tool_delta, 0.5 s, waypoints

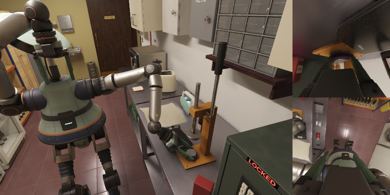R -345 216 581, 0 100 0, -94 0 -35, 80. L 185 641 576, 77 61 -19, 24 1 97, 57. Camera 668, -3 48 88, 100 6 0

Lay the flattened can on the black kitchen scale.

R500500500 L499521467486500491494
